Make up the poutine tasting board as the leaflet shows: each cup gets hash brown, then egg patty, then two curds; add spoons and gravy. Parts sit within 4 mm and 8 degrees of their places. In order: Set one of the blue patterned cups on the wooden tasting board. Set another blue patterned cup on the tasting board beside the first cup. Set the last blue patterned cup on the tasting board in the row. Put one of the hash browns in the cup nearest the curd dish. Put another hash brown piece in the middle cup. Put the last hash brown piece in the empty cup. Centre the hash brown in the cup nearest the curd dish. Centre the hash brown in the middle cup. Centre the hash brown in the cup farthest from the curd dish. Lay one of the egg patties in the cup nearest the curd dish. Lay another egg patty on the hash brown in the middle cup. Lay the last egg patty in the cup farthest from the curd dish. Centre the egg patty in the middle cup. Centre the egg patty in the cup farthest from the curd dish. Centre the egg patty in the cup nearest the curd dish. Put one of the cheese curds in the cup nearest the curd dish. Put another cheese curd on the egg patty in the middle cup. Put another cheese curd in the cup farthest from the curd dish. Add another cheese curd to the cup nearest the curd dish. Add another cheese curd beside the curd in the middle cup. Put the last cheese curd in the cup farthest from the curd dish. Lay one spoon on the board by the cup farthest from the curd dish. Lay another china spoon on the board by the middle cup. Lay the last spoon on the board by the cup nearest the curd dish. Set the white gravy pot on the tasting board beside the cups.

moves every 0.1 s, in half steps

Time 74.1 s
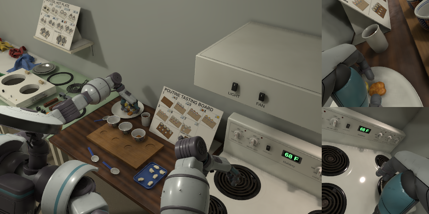C535 R549726448500600500597500524119t521486652i530630654m506630655e496711336 L446802669500600500406500535020t524470633i525413635m509446593e370740586

L500502500
L500506500e522486496
L500510500e529484492
L500508500e529486492
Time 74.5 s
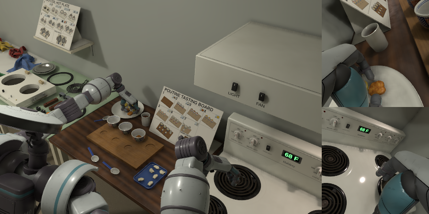C535 R549726448500600500597500524119t521486652i530630654m506630655e496710336 L446803669500600500406500535020t524470633i525413635m509446593e373738585

L498512501e524490491
L495506504e506498498
L492504502e488510508
L494502502e487508506
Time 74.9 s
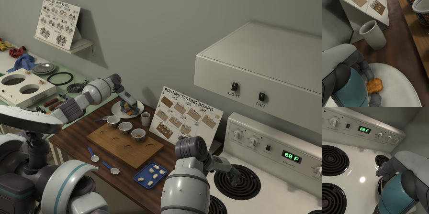C535 R549727448500600500597500524119t521486652i530630654m506630655e496710336 L445805670500600500406500535020t524470633i525413635m509446593e375738584

Le497504503
hold
hold
hold
